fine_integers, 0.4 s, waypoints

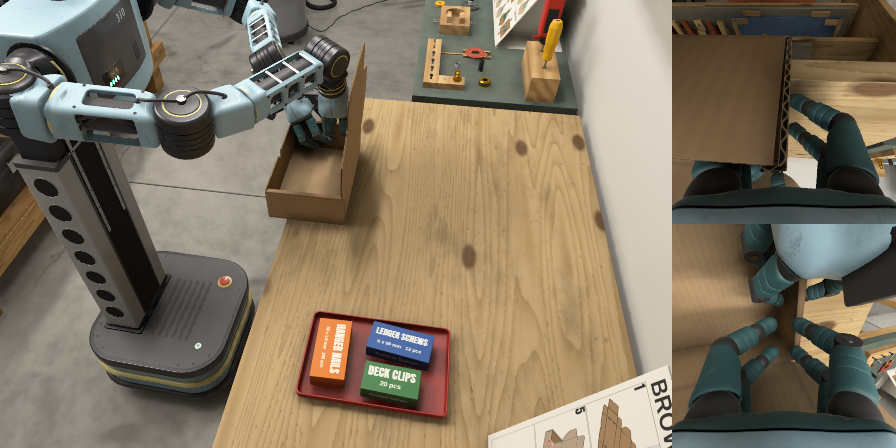R 538 110 935, 5 32 -95, -4 95 32, 14, tips 19 -15 131, 19 16 130, -19 14 131, -19 -14 131. L 490 129 876, 52 -5 -86, 1 100 -6, 7, tips 19 12 130, 19 -10 130, -19 -10 129, -19 12 130. Base. Camera 735 -869 1675, -15 67 -73, 98 19 -2
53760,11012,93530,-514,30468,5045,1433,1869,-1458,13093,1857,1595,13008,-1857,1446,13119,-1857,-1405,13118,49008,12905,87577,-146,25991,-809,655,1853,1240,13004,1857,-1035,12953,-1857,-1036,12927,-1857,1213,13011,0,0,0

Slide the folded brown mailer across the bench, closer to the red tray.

53899,8597,96253,-570,30409,4572,2153,1869,-1958,13093,1857,1836,13276,-1857,1946,13119,-1857,-2005,13118,49159,12958,87484,-133,25997,-820,0,1852,522,12702,1857,81,12452,-1857,190,12323,-1857,-203,12300,-2,-3,1
